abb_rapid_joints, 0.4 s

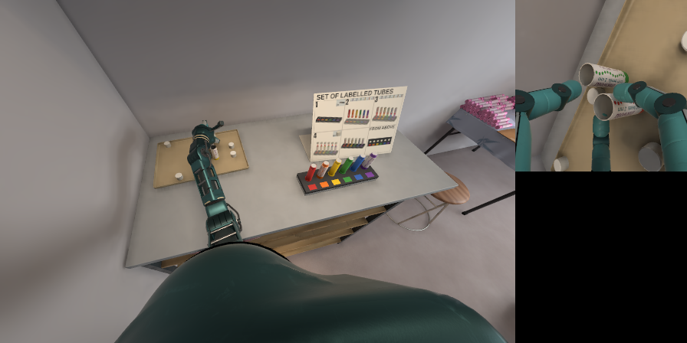R joints -6 33 76 -44 -25 -139, 771 2 81, 75 -16 -64, -63 13 -77, 36, tips 0 -31 152, 20 12 153, -20 12 153. Torso joints 605. Base. Head -18 53. Camera 100 -23 641, 56 -19 -80, -32 -95 0
MoveAbsJ [-5.7,33.1,75.8,-44.0,-25.3,-139.0], vmax, fine, tool0;
g_MoveTo 35.7;
Set_thumb [0.0,-31.5,152.4];
Set_index [20.3,11.7,153.4];
Set_middle [-20.4,11.8,153.4];
Set_torso [605.0];
Set_base [0.0,0.0,0.0];
Set_head [-18.4,53.5];

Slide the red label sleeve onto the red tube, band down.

MoveAbsJ [-5.3,32.6,80.4,-39.7,-28.7,-144.1], vmax, fine, tool0;
g_MoveTo 20.2;
Set_thumb [0.0,-32.1,152.4];
Set_index [13.4,7.8,150.3];
Set_middle [-13.4,7.8,150.4];
